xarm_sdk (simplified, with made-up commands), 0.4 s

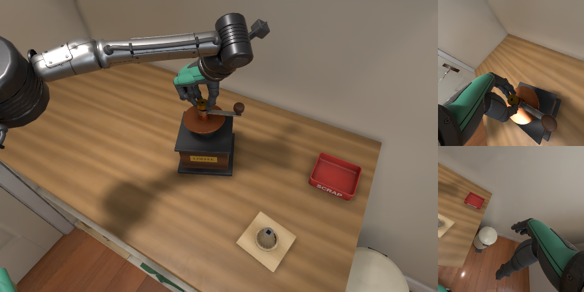R 440 -171 1131, 0 0 -100, 100 0 0, 96, tips 15 -12 123, 21 106 124, 4 106 125, -13 107 122, -28 104 102. L 567 366 1018, 1 0 -100, 5 -100 0, 19, tips 15 -30 123, 23 -64 124, 6 -64 124, -10 -42 56, -22 -42 51. Base. Camera 270 3 1429, 43 46 -78, 70 -71 -3
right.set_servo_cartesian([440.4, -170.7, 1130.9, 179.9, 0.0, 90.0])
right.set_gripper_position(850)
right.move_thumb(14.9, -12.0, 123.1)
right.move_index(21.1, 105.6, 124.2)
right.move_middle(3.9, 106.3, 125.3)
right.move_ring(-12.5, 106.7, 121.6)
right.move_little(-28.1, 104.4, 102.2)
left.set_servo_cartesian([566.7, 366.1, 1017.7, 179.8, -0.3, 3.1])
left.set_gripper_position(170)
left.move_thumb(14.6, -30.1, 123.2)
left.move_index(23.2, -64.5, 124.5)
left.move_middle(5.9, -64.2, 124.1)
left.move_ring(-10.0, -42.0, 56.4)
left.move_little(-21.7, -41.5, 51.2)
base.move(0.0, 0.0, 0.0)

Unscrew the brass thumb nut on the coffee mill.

right.set_servo_cartesian([441.0, -170.3, 1130.7, 179.9, -0.1, 90.0])
left.set_servo_cartesian([567.3, 366.4, 1017.4, 180.3, 0.2, 48.2])
left.set_gripper_position(42)
left.move_thumb(19.4, -53.1, 115.2)
left.move_index(21.5, -53.4, 121.2)
left.move_middle(5.8, -53.7, 120.2)
left.move_ring(-10.0, -43.0, 55.4)
left.move_little(-20.9, -40.7, 51.7)
base.move(0.1, 0.2, 0.0)
